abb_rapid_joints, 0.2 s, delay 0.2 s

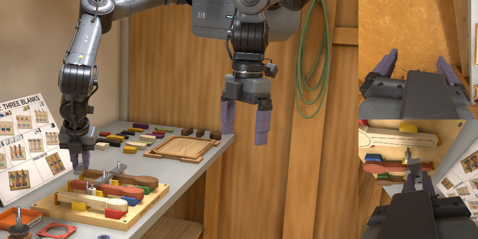R joints 76 -1 -124 56 -80 9 97, 450 -140 1005, -26 -35 -90, 79 -61 1, 21. L joints -35 111 16 133 -63 -1 142, 317 378 1194, 0 0 -100, 0 -100 0, 94. Torso joints 757. Base. Camera 1069 1159 1456, -58 -78 -22, -81 59 4
T_ROB_R: MoveAbsJ [76.3,-0.7,-123.8,56.1,-80.3,9.4,96.8], vmax, fine, tool0;
T_ROB_R: g_MoveTo 21.0;
T_ROB_L: MoveAbsJ [-35.1,111.0,16.0,132.8,-63.2,-1.0,141.8], vmax, fine, tool0;
T_ROB_L: g_MoveTo 94.0;
Set_torso [757.2];
Set_base [0.0,0.0,0.0];

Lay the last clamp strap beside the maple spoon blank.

T_ROB_R: MoveAbsJ [76.1,-1.6,-126.1,53.6,-77.2,18.3,109.8], vmax, fine, tool0;
T_ROB_R: g_MoveTo 0.1;
T_ROB_L: MoveAbsJ [-34.8,111.0,16.0,132.8,-63.4,-0.9,141.9], vmax, fine, tool0;
Set_torso [756.4];
Set_base [0.0,-0.1,0.0];
